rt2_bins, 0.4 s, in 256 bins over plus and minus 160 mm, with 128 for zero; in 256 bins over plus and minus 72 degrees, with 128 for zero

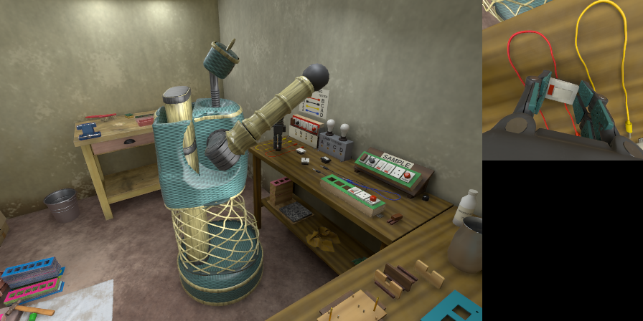R 423 279 777, -1 -1 -100, 18 98 -1, 51. Base. Camera 87 -1261 1444, 5 89 -44, 100 -8 -4

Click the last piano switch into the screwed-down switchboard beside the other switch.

0 131 122 156 131 125 126 170 128 128 128
